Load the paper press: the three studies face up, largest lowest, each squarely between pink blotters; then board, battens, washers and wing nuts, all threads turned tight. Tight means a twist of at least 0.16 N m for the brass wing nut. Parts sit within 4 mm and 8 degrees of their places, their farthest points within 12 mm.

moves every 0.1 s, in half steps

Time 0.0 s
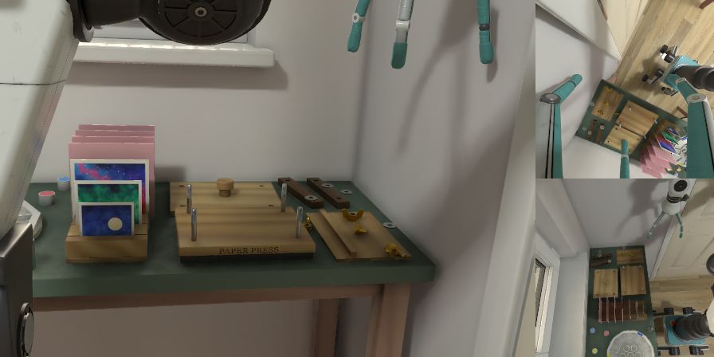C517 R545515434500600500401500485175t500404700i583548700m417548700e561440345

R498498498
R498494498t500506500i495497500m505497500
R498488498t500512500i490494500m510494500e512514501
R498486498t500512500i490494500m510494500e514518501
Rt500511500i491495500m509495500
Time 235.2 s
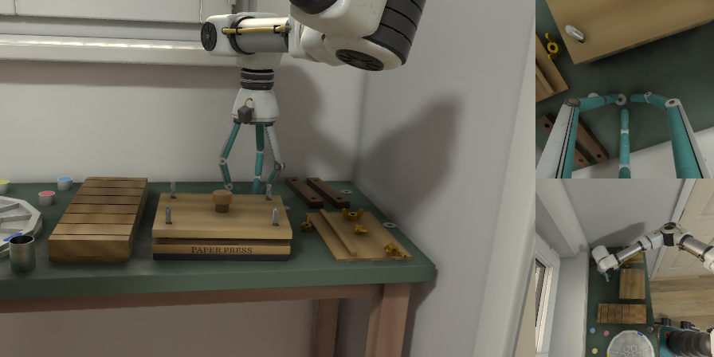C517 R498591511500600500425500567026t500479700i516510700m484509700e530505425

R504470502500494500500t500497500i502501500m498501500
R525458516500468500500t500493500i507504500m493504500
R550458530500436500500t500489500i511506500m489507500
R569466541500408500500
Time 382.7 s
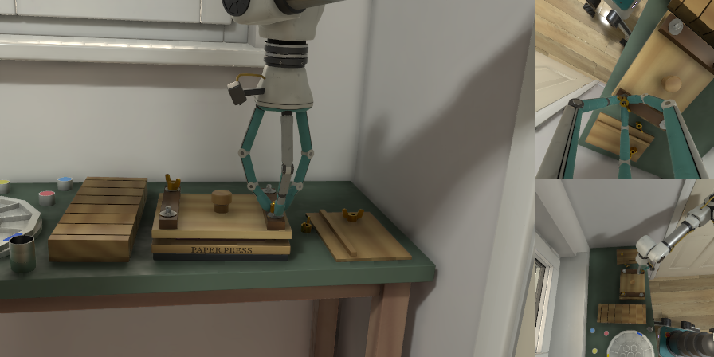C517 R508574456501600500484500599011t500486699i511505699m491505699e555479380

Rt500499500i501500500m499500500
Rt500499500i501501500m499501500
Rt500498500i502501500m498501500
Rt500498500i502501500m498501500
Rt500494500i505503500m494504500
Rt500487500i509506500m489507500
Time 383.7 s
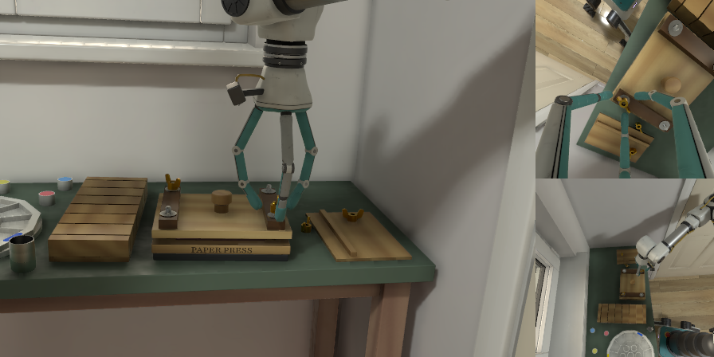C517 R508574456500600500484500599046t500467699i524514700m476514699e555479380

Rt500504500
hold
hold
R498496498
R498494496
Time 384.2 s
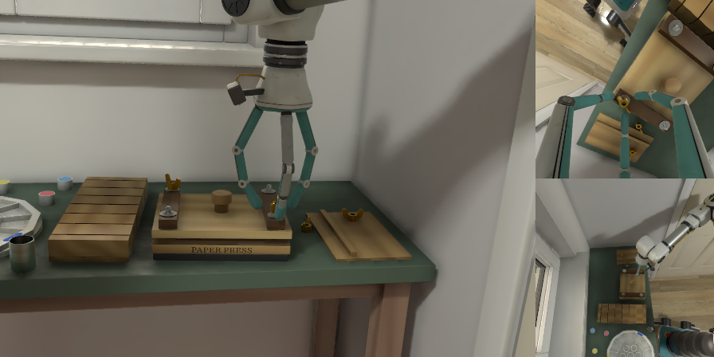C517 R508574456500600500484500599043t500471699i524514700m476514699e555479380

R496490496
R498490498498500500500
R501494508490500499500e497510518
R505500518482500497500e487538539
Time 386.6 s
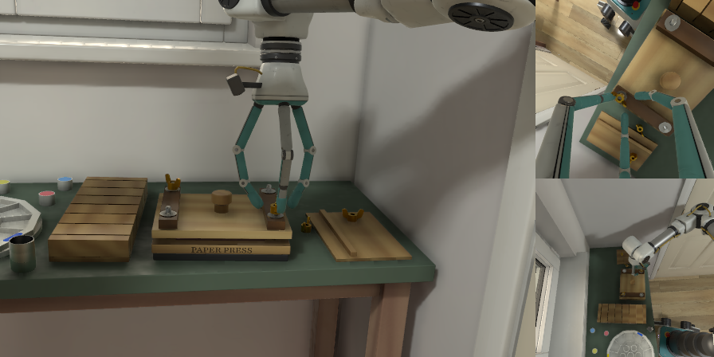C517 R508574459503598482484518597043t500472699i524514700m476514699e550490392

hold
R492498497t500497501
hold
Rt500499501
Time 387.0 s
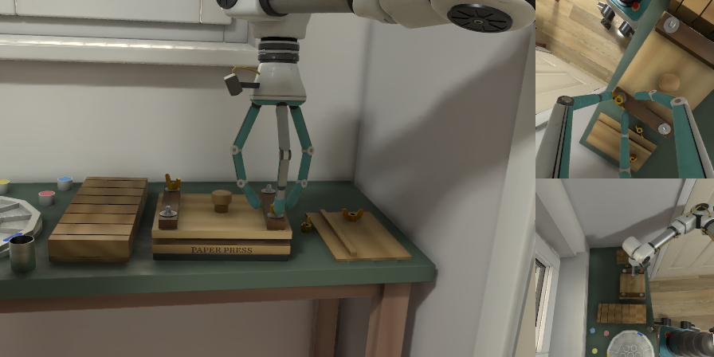C517 R508574459503598482484518597045t500469700i524514700m476514699e550491392

R488498497
R478498498t500501500
R469498508
R464498525t500502499
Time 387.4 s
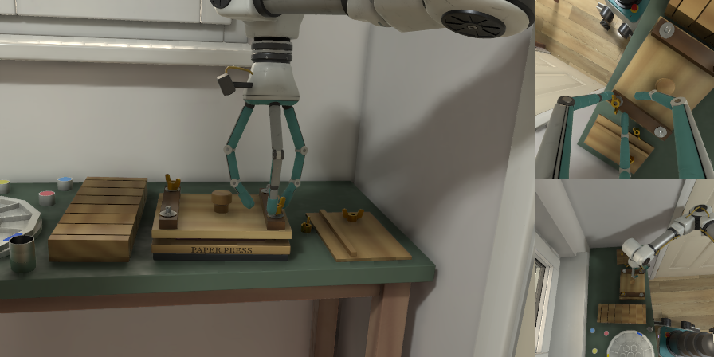C517 R505574459503598482484518597045t500469700i524514700m476514699e549492393

R475498540
R492498550t500504499
R519498543t500505499
R540496529t500507499
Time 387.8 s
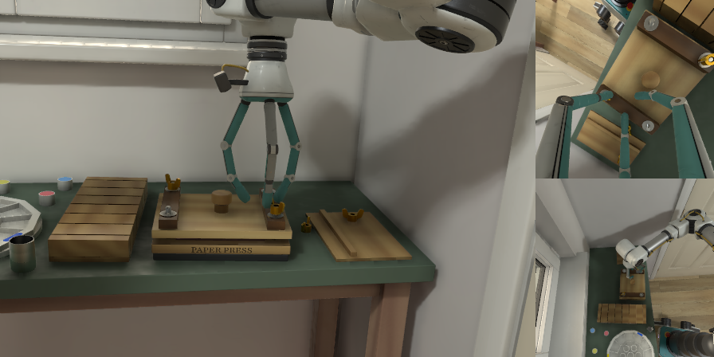C517 R504574466503598482484519597045t500468700i524514700m476514699e546496399

R548496506t500507499
R548496479t500505499
R531498458
R508498446
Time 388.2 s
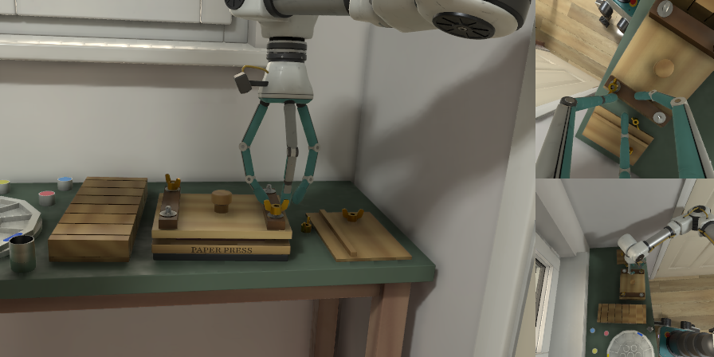C517 R511574464503598482484518597039t500478698i524514700m476514699e548493395

R482498451t500497501
R458498465t500493502
R447500488t500491502
R441502514t500492502
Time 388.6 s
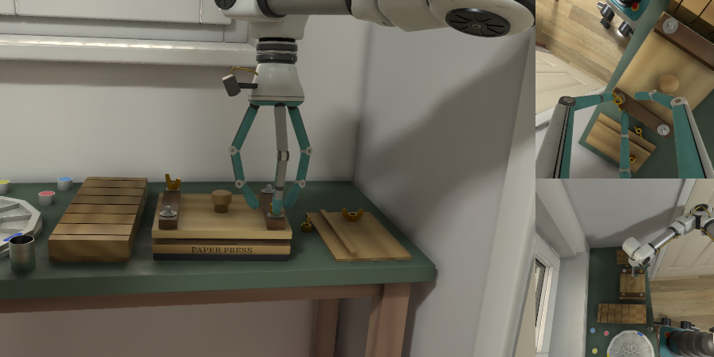C517 R506574459503598482484518597044t500471700i524514700m476514699e549491393

R459500537
R484498549
R513496545t500503499
R536496533t500505499
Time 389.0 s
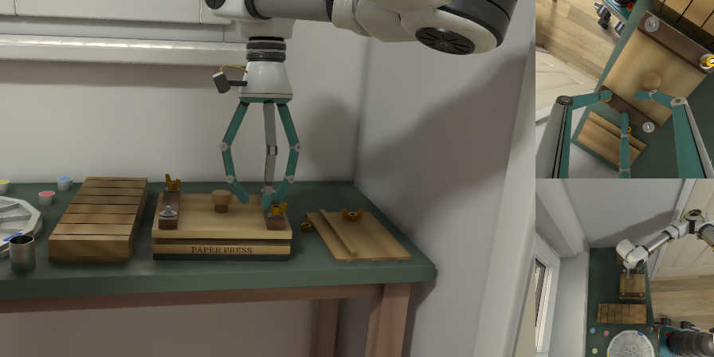C517 R503575465503598482484519597047t500465701i524514700m476513699e546497399

R547496511t500507499
R551498486t500507499
R537498463t500505499
R516498447
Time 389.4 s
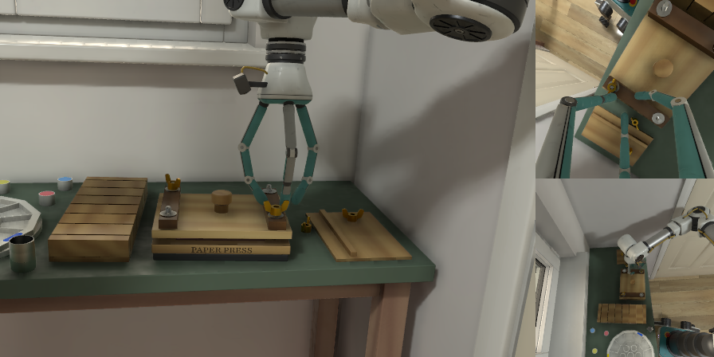C517 R510575464503598482484518597040t500477699i525515700m476514699e548493395

R488498449
R465498461t500494501
R449498484t500492501
R441500510t500494501
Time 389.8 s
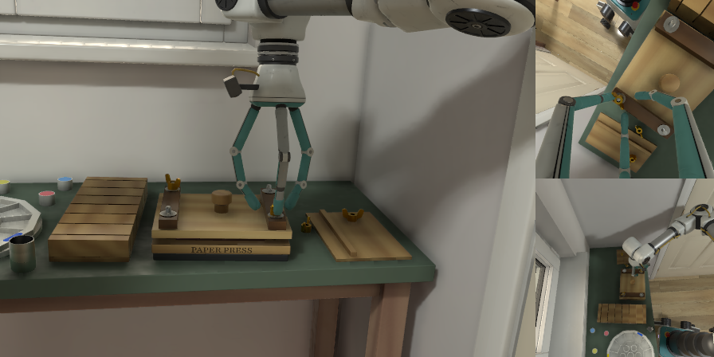C517 R508575459503598482484518597042t500473699i525514700m476514699e549492392

R455498533t500496501
R478498549
R504498548t500503500m504503500
R531498538t500505499
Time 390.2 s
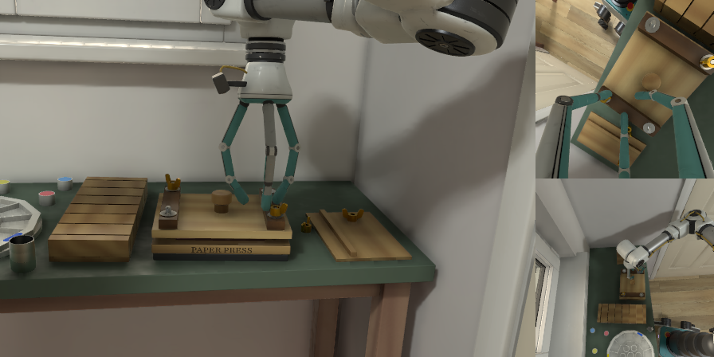C517 R503575466503598482484519597047t500465701i525514700m477513699e545497398

R543498517t500507499m500503501
R545498493t500507498
R535498483t500506499
R521498484m499499500
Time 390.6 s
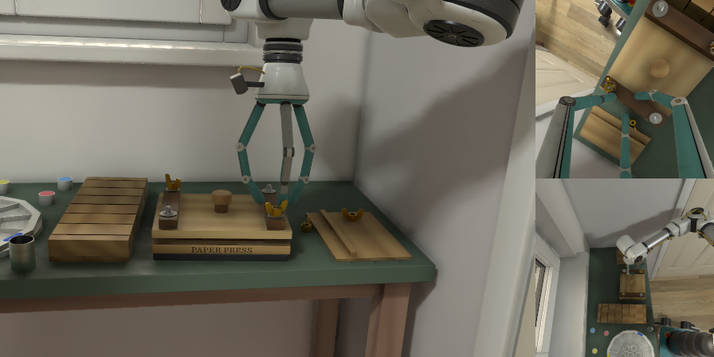C517 R509575466503598482484518597042t500475699i525514700m476515700e547495397

R509492491
R502480496t500497501
R497470486506482500500t500502501m505497500
R491466465514448503500
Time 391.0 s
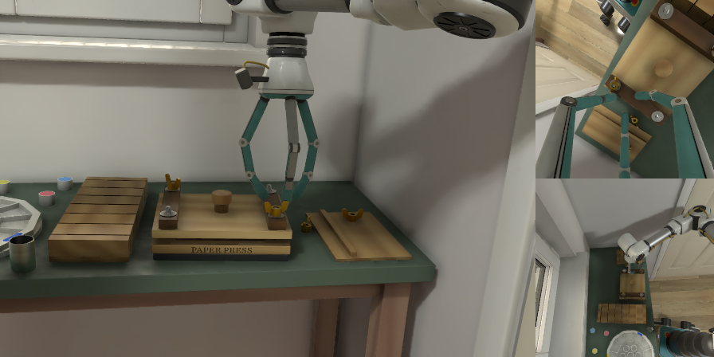C517 R511572464504599484479516596039t500477699i525514700m478513700e548492395

R486472445522416508500m505497500
R483478435525400514500t500505499i490494498m508495498
R486486445519394513500t500510496i480488494m516490494
R488490467511394511500t500515495i478487493m519489493
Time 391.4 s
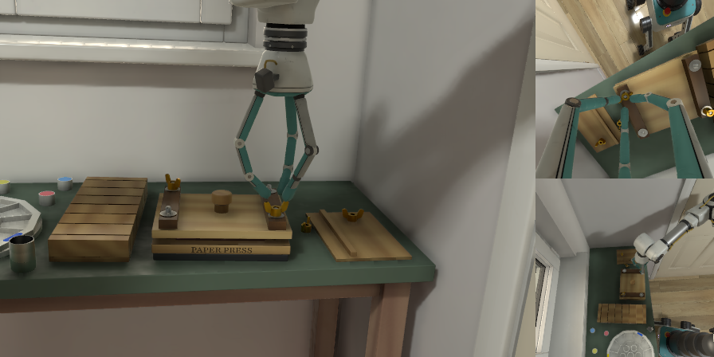C517 R509569457502600498434503575019t500484698i515509698m487507698e555479382

R493496487504392506500t500495502i503502502m494504502
R496498498500392502500m487508505
R498498498500412500500
R498496498500446500500
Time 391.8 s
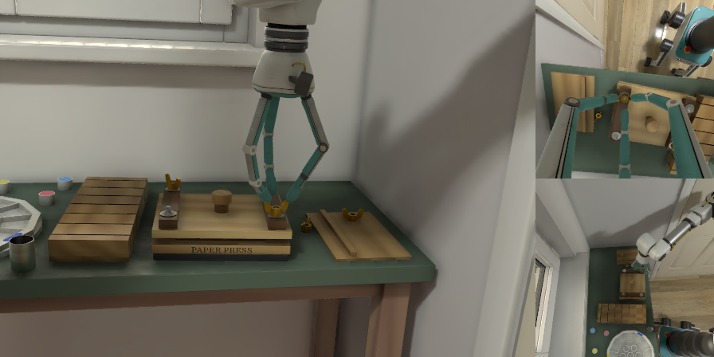C517 R508569455500600500402500519028t500479700i518510699m482510700e555475380

Rt500499500
hold
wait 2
R504500498t500503499i497498499m504498499
R510504497502498500500t500508498i492495497m509495497
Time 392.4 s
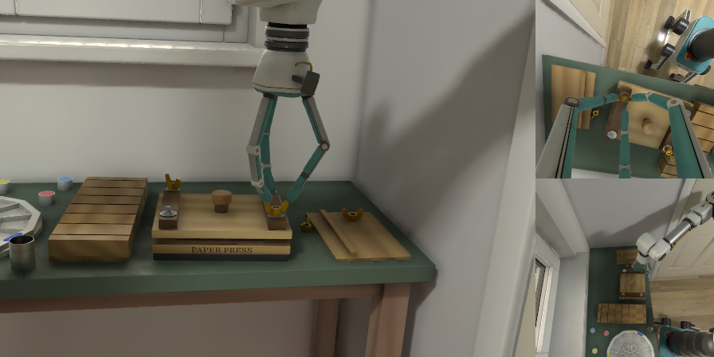C517 R508569455500600500401500513029t500479700i518511699m482511700e555475380

R510512497t500502499i498499499m503498499
R504518496t500499501i502501501m498501501
R500520498i504502502
R498516498500504500500
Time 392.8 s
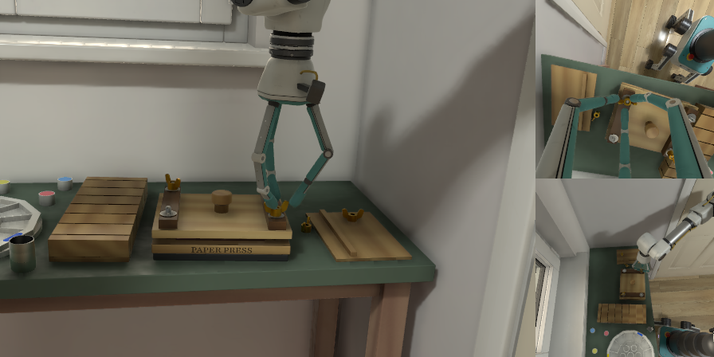C517 R510572455500600500401500512024t500481700i516509699m484509699e556475379

R498508498500518500500
R498502496500536500500t500503500i498499500m502499500
R496498494500562500500t500504499i496498499m504498499
R494498494500586500500t500510497i488493496m512493496
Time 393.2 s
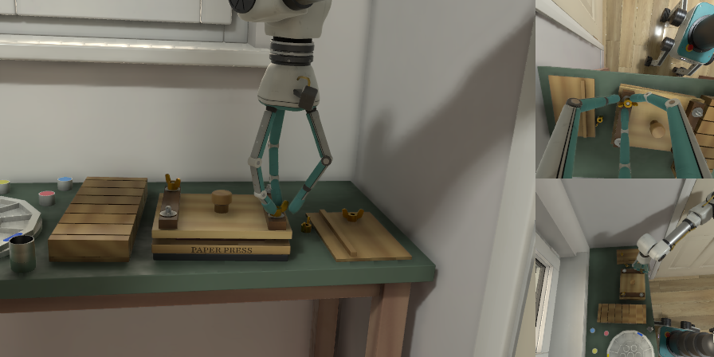C517 R510573455500600500403500525023t500482700i516509699m485509699e556475379

R494498494500600500500t500502500i499499500m501499500
R494498494500606500500t500505498i494497498m506496498
R494498494500608500500t500496502i503503502m496502502
R492498493500608500500i503504502
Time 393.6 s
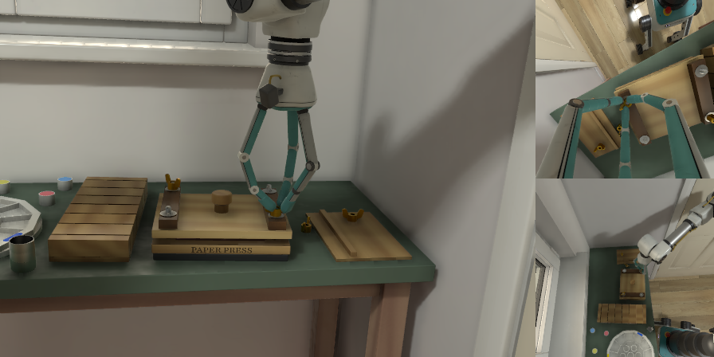C517 R509573454500600500439500579012t500489698i511504698m489508699e556475379

R490498495500608500500i504505503m496501502
R490498495500608502500i503505502
R490498497500606502500i502505502m498499500e500494502
R492498499500604500500i502506502m499498500
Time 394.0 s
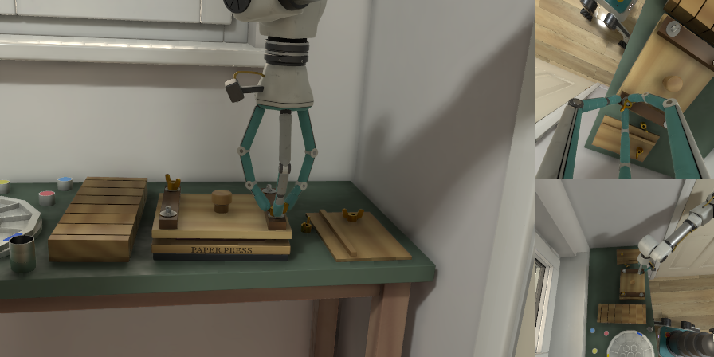C517 R508573453500600500491500600019t500485700i514506700m485509700e556476379

R492498501500602500500i501505501
R492498501500596500500m501498500
R494498502500568500500i500507500m502497499
R496498502500536500500m502495498
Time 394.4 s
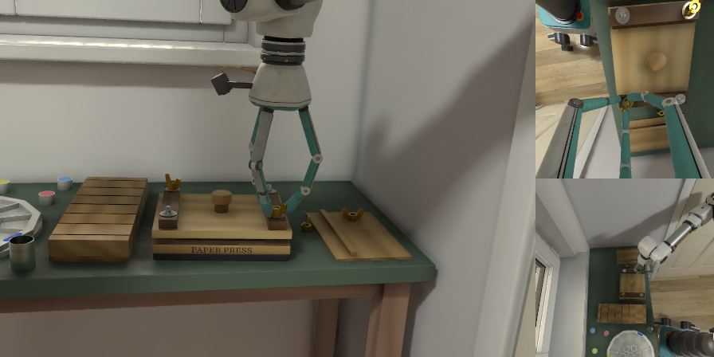C517 R507573453500600500551500586021t500485700i515503700m484512701e555477379

Ri499511501m503493498
R500498500i499512501m504492498
Ri499513501m504491498
Ri499514501m505490498
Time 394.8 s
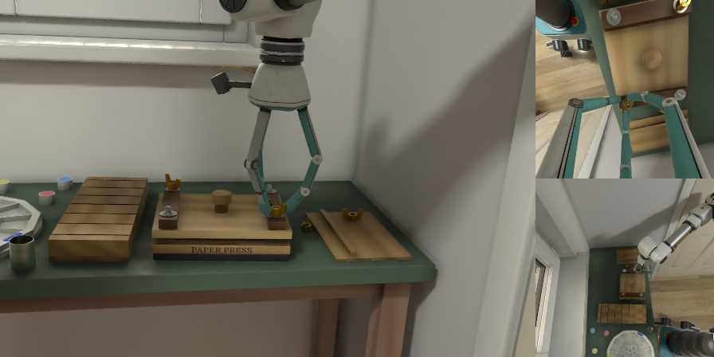C517 R507573454500600500556500583021t500485700i515503699m484513700e555477380

R500498500500504500500i499514501m505489497
R500498500500506500500i499515501m506488497
R500498500500510500500i498516501
R498498500500512500500m507487497
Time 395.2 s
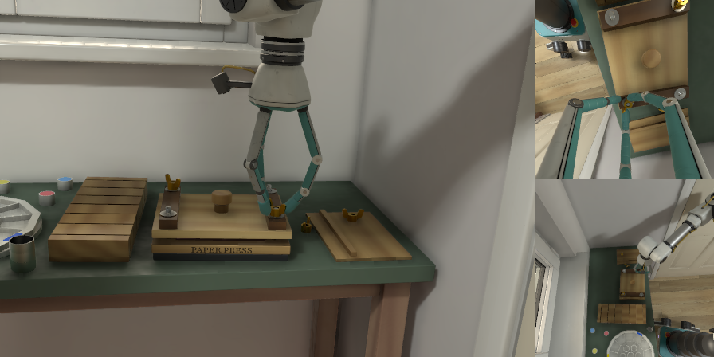C517 R507573454500600500557500582021t500485700i515504699m484512700e555477380

R498498500500512500500i498517501
R498498500500512500500m507486496
R498498500500512500500i497518501m508485496
R498498500500512500500
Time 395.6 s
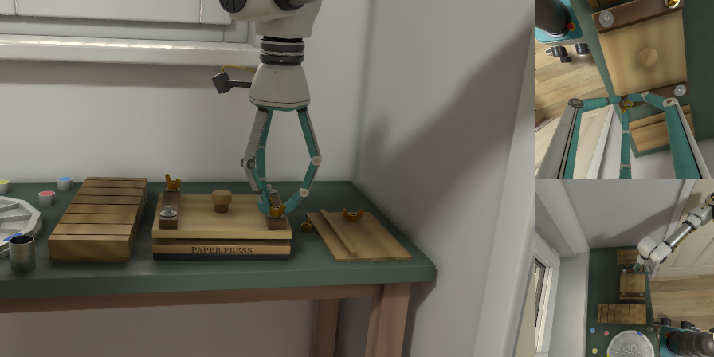C517 R507573454500600500563500578020t500485700i515505699m484511700e555477380

R498498500500512500500i497519501m509484496
R498498500500514500500m509483495
R498498500500514500500i497520501
R498498500500514500500i496520500m510483494
